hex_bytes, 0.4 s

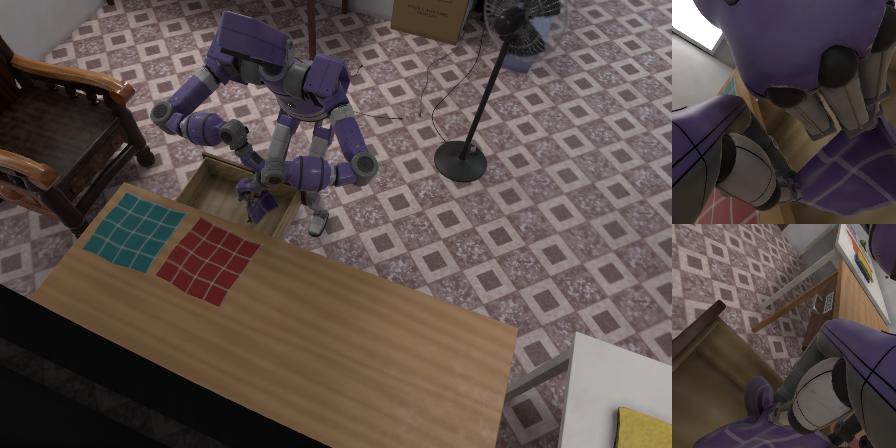R -254 1329 970, -10 96 -25, 92 0 -39, 0, tips 14 38 125, 17 52 126, 6 45 63, -10 43 56. L -291 1330 888, -11 96 -25, 92 0 -39, 0, tips 16 -36 125, 18 -51 125, 7 -45 63, -10 -43 56. Base. Camera 2184, 1 86 52, 100 -1 0

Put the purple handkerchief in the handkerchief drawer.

8978079FD800800800FFE80080080080080080080080080080080080089E8129FB800800800FFF800800800800800800800800800800800800800800800
